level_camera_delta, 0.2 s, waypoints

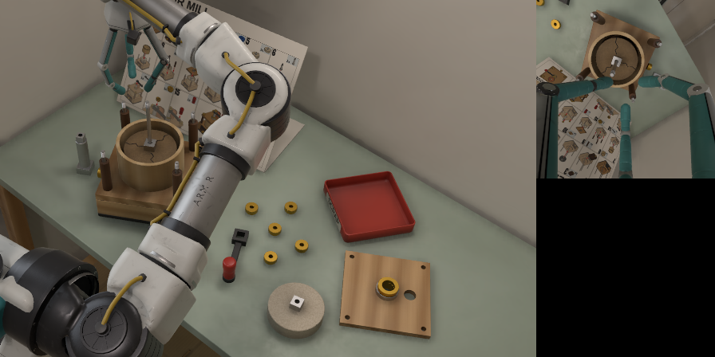R -192 969 1118, 0 100 1, -96 -1 30, 41, tips 0 -27 200, 23 13 200, -23 13 199. Camera 1272, 5 74 67, 100 -7 0

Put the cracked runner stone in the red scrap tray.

R524513492499491500499t500501500i500500500m500500500
